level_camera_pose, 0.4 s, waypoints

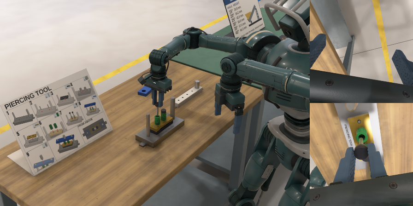R 12 889 1507, -1 100 -1, -79 0 62, 22. L 241 753 1159, 0 100 0, 37 0 -93, 110. Base. Camera 1052, 0 51 86, 100 0 0
R503722627499600499421500562022 L560688540500600500537500407110 B500500500

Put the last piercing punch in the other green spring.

R503726627500600500421500561000
